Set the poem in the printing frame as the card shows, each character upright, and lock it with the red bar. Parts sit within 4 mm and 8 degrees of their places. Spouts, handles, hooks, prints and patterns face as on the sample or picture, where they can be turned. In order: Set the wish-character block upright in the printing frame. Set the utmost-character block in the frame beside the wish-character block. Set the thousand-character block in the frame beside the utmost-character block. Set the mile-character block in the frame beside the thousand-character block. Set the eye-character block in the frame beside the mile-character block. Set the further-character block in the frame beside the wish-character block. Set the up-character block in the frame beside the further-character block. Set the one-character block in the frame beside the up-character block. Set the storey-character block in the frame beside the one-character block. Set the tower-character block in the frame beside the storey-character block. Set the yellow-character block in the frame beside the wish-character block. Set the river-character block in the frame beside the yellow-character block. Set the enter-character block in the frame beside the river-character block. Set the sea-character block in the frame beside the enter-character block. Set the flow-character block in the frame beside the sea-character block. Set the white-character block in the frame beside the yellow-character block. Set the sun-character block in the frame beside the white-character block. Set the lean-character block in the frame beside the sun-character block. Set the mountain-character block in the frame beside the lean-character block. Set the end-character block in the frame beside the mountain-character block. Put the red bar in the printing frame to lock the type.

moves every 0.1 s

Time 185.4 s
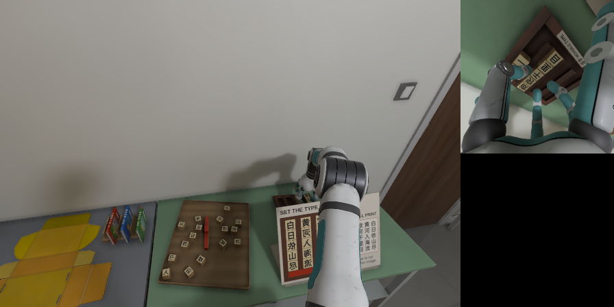C536 R590701431500600500400500508039t500472647i611464631m516522646r484522646l392465634e563591344

R449490481500534501500i502500498
R444494479500537501500i501500499
R443497478499538500500l498499498
R442499478499538500500i503499497
R442499478500539501500
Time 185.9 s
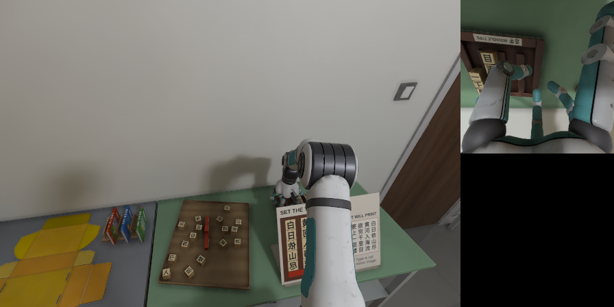C536 R558698419501600500432500573039t500472647i611464631m516522646r484522646l392465634e549576338

R443499478500539501500
R443499478500539501500
R442499478500539501500
R443499478500539501500
R443499478500539501500
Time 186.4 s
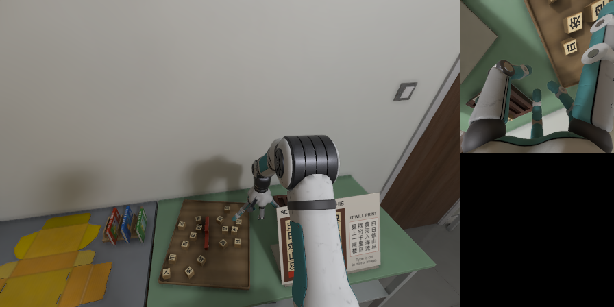C536 R528698408501600501497499600039t500472647i612464630m516522646r484522646l392465634e535568332

R443499478499539501500
R443499478499539501500
R443499478500539501500
R443499478500539501500
R444499478500539501500
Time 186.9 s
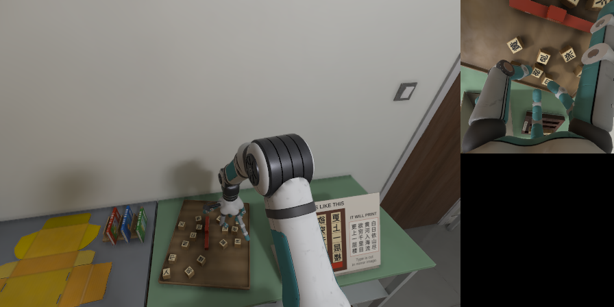C536 R497698396501600500563500577039t500472647i612464630m516522646r484522646l392465634e522565327

R444499479500539501500
R444499479500539501500
R444500478500539501500
R445502478500538501500
R448506480500535501500
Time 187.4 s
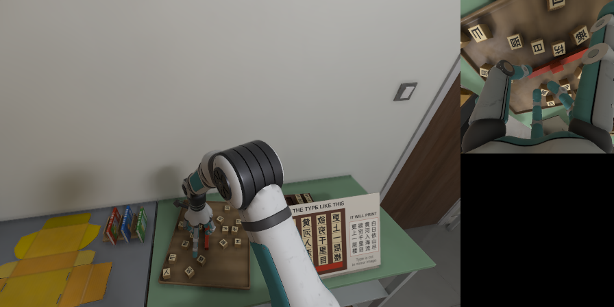C536 R467699385501600500598499518039t500472647i612464630m516522646r484522646l392465634e508566322

R454510483500532501500
R465514486500525501500
R475516490500518501500
R486515494500510501500
R494512497500505501500
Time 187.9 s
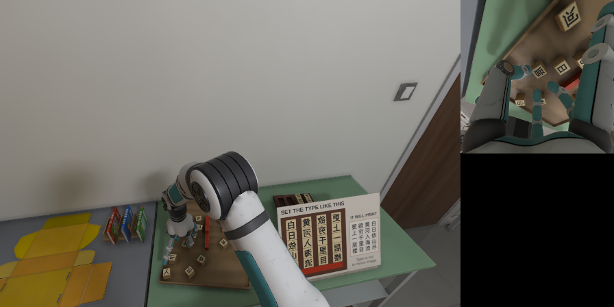C536 R452706380501600500599499484039t500472647i612464630m516522646r484522646l392465634e498573322

R499507499
R501502499
R501500499
hold
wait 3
R502499499
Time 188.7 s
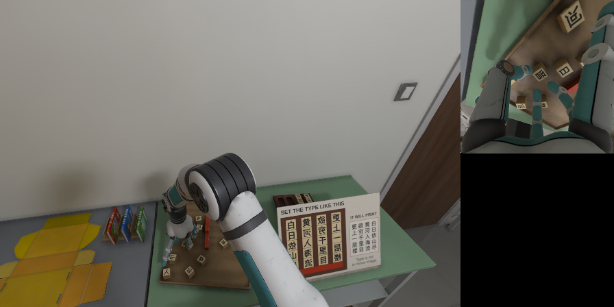C536 R451709380500600500598500482039t500472647i612464630m516522646r484522646l392465634e497574322

R503499499
hold
hold
R501499500
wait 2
R503501501
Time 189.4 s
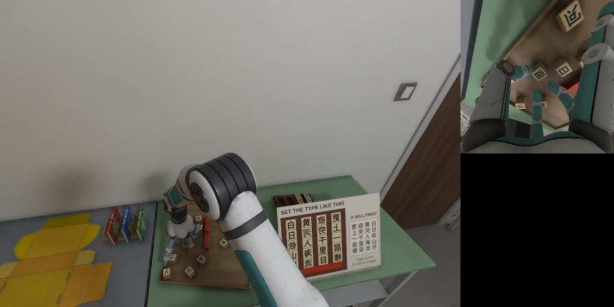C536 R452709380500600500598500482039t500472647i612464630m516522646r484522646l392465634e497574323

R504505502
R504508502
R503510502
R502509501
R501508500t500502500i501500499m499499501r501500501l495499495
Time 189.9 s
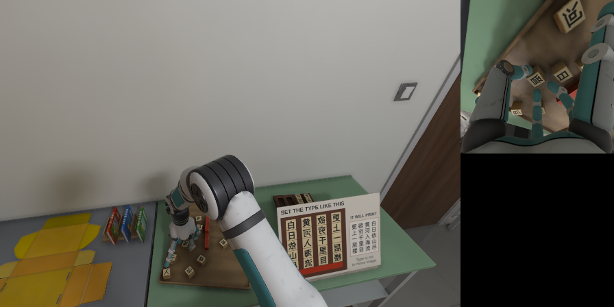C536 R453714381500600500598500482039t500472647i612464630m516522646r484522646l392465634e496577325

R501505499t500505500m497497500r502497500
R501502499t500505500m497496500r503497500
R501500499t500505500i502499498m497495500r503496500
Rm498496500r503496500
Ri501499498m499499500r500499500l496499496
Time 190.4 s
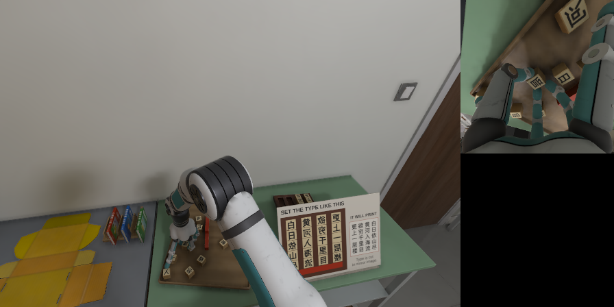C536 R453715381500600500598500482029t500478647i611464631m513518647r487519647l392465633e496578325

Rt500501499m500500499l497499497
Ri499500500
hold
Rl497499497
hold
Rt500502499i504499497m499498499r501499499
Rt500503499i503499498r501498499l498499498
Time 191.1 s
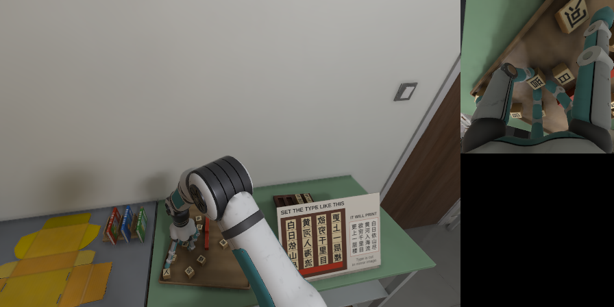C536 R453715381500600500598500482029t500478646i607465635m513519646r486519647l393465634e496578325

R501498499i501500499l499499499
R501496499
R501494499i498501501m499498499r501498499l500500499
R501489499i496501503
R501484499i495502504
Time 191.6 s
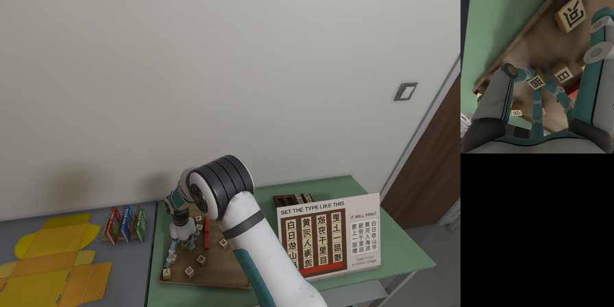C536 R453713381500600500598500482028t500479646i606466635m513518646r487518646l396466637e496576324

R501481500
R501482500
R501486500
R501491499
R501495499
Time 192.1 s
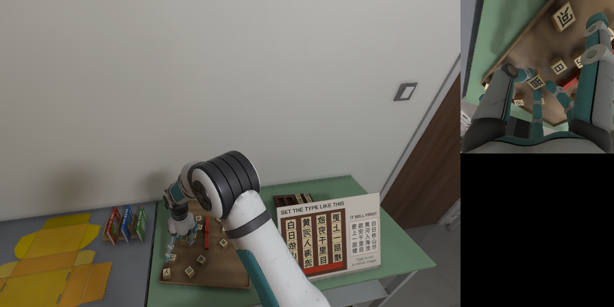C536 R453705381500600500598500482028t500479646i602467638m513518646r487518646l398467638e498572322

hold
hold
R503498500500499500500
R506495501500497500500
R513490503500492500500
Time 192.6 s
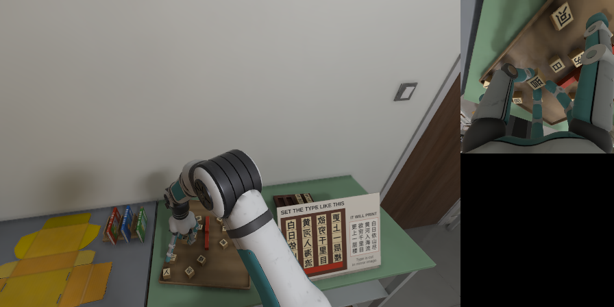C536 R454704381500600500599500484028t500479646i602467638m513518646r487518646l398467638e499571322

R521485505500486500500
R533483509500479500500
R543484513500472500500
R552489515500467500500
R556493516500464500500
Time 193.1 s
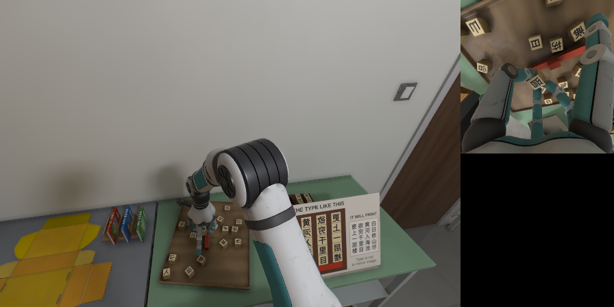C536 R475697388499600500595501532028t500479646i602467638m513518646r487518646l398467638e510565322

R558497516500462499500
R558498517501461499500
R559499517501461499500
R559499517500461499500
R558499517500461500500
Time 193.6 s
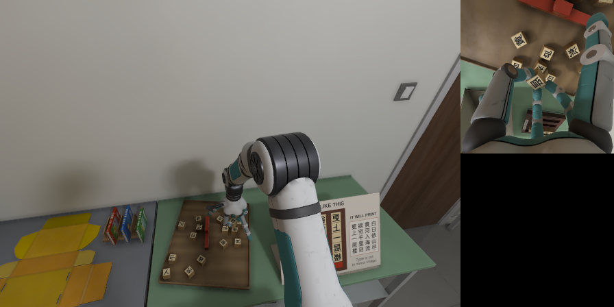C536 R506697397500600500550500586028t500479646i602467638m513518646r487518646l398467638e523563325

R558499517500462500500
R559499517500462499500
R558499517500461499500
R558499517501461499500
R558499517501461500500
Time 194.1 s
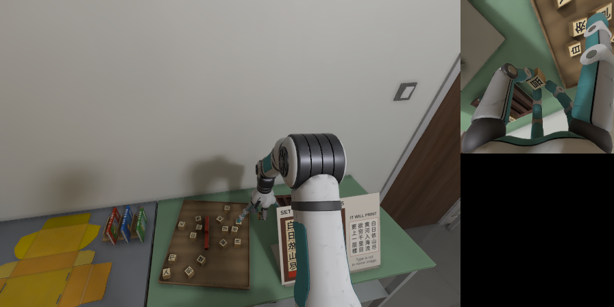C536 R536697407500600500482500598028t500479646i602467638m513518646r487518646l398467638e537566330

R558500516500461499500
R558500517500461499500
R558499517501462499500
R558498516501462500500
R558499516500461499500
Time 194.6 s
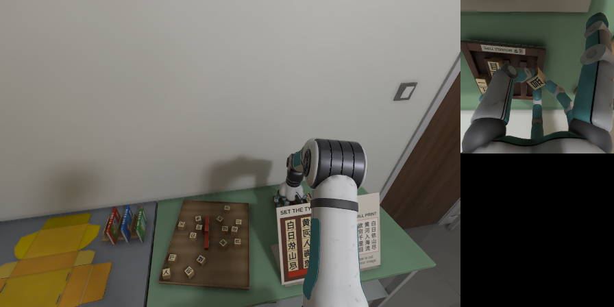C536 R567697416499600500422499563028t500479646i602467638m513518646r487518646l398467638e551572335

R557500517500461499500
R556501517500462499500
R553502515501465499500
R546506512501469500500i499500500m500498500r502499499l496499497
R537510510501475500500
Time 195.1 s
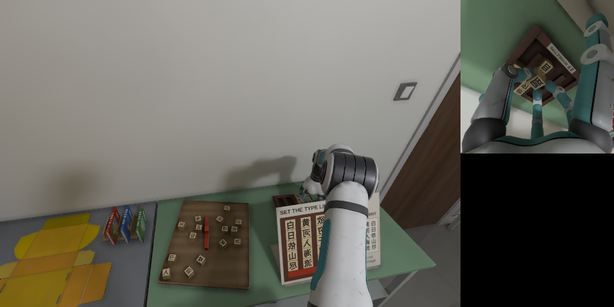C536 R592698424499600500400499509028t500479646i602467638m513518646r487518646l397467638e564585340

R525513507500483499500
R514514504500489499500
R506514501
R502514500
R500511499
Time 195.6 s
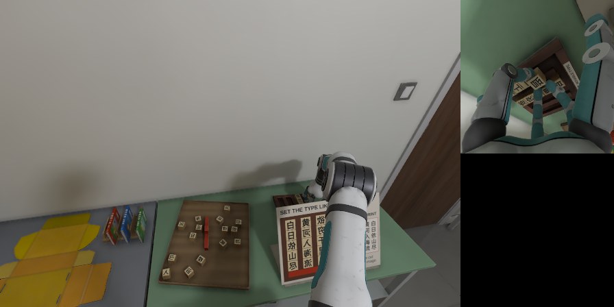C536 R600707426500600499400500491028t500479646i601467638m514518647r488519646l395466636e568594343

R499508499
R499503499t500503498r500498499
hold
R499499499
hold
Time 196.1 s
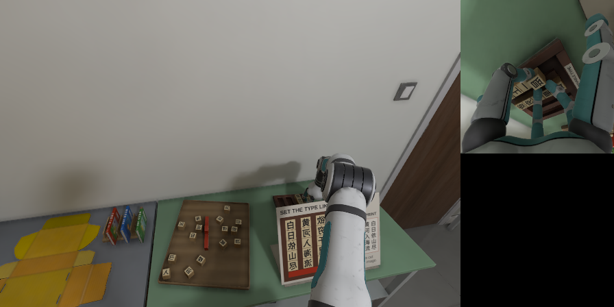C536 R600709426500600500400500491028t500479646i601467638m514518647r488519646l395466636e569595344

hold
hold
hold
R498499499
Rt500503499m498498499r499498500
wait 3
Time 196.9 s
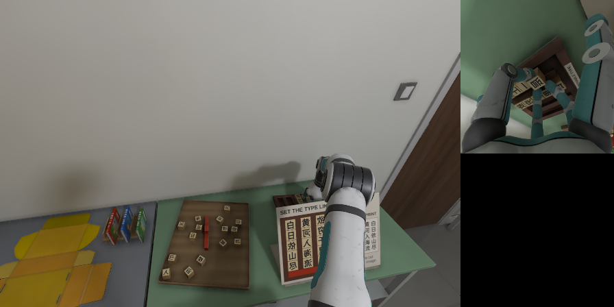C536 R600709426500600500400500491028t500479646i601467638m513518647r487519646l395466636e568595344

hold
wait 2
R500499498
hold
R500500498
R500502499
